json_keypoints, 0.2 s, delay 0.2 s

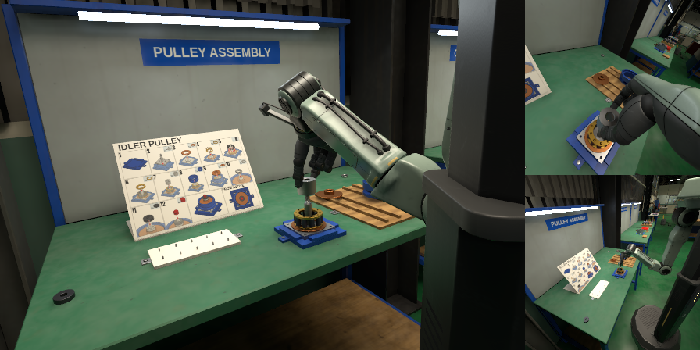R 419 267 147, 18 23 -96, 84 -54 3, 26, tips 20 25 148, 20 87 150, 8 54 76, -13 52 67. Base. Camera -370 215 352, 95 20 -23, 19 -98 -7
{"arm": {"points": [397.5, 238.6, 261.3, 399.8, 279.2, 146.1, 438.6, 254.1, 147.3], "thumb": [19.9, 24.9, 148.5], "index": [20.0, 86.6, 150.0], "middle": [7.9, 53.7, 76.0], "ring": [-13.4, 51.8, 67.5]}, "base": [0.0, 0.0, 0.000]}

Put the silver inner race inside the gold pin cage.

{"arm": {"points": [399.5, 233.9, 253.2, 406.8, 273.0, 138.9, 432.9, 256.1, 139.0], "thumb": [23.1, 50.8, 142.4], "index": [23.0, 61.8, 143.1], "middle": [7.9, 53.5, 76.3], "ring": [-13.3, 51.9, 67.5]}, "base": [-0.1, 0.0, 0.000]}
